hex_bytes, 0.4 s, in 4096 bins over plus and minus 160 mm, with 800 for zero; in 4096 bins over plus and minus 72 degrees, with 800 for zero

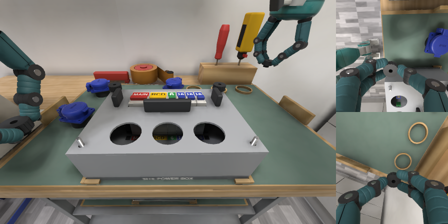R 281 93 365, 0 100 1, -47 -1 88, 14, tips 0 -16 144, 12 16 146, -12 16 146. L -178 96 112, 0 100 -1, 7 1 100, 15, tips 0 16 145, 12 -15 146, -12 -17 146. Base. Head 0 37. Camera 217, 0 60 80, 100 0 0

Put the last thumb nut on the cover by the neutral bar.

A446F17EA8028033D6FF68008008008008008008008008006827E77E88217E440BFF0800800800800800800800800800800800800800800
